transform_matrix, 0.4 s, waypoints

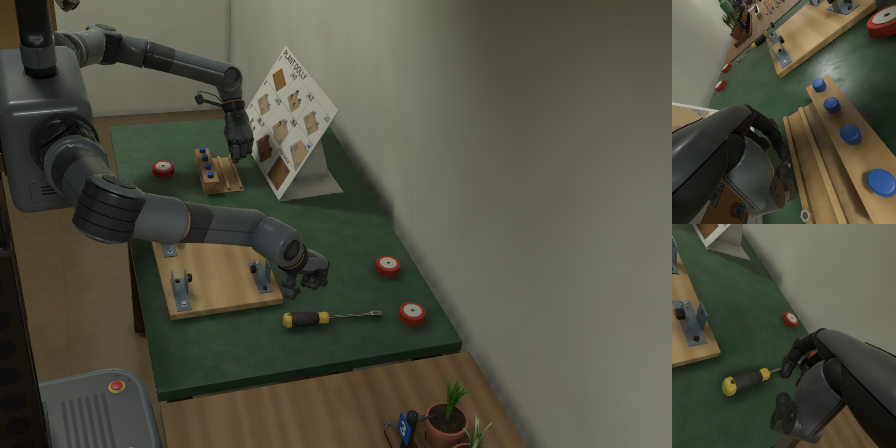R 492 -370 944, 1 0 -100, 87 49 1, 8, tips 17 29 107, 25 64 109, 6 44 75, -13 40 66. L 549 333 840, 1 1 -100, -10 100 1, 0, tips 17 -34 107, 25 -55 109, 6 -45 65, -13 -42 58. Base. Camera 2 -1532 2022, 35 74 -58, 93 -37 9
right matrix: -0.493 0.870 0.006 0.492 0.870 0.493 -0.001 -0.370 -0.004 0.005 -1.000 0.944; gripper: 0.008; thumb: 0.017 0.029 0.107; index: 0.025 0.064 0.109; middle: 0.006 0.044 0.075; ring: -0.013 0.040 0.066
left matrix: -0.995 -0.099 0.006 0.549 -0.099 0.995 0.011 0.333 -0.007 0.010 -1.000 0.840; gripper: 0.000; thumb: 0.017 -0.034 0.107; index: 0.025 -0.055 0.109; middle: 0.006 -0.045 0.065; ring: -0.013 -0.042 0.058
base: 0.000 0.000 0.000

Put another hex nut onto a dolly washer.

right matrix: -0.493 0.870 0.007 0.492 0.870 0.493 -0.001 -0.370 -0.004 0.005 -1.000 0.943; index: 0.026 0.064 0.109; ring: -0.013 0.041 0.066
left matrix: -0.995 -0.099 0.005 0.549 -0.099 0.995 0.009 0.333 -0.006 0.009 -1.000 0.857; thumb: 0.018 -0.039 0.105; index: 0.025 -0.050 0.106; middle: 0.006 -0.045 0.064; ring: -0.013 -0.043 0.057
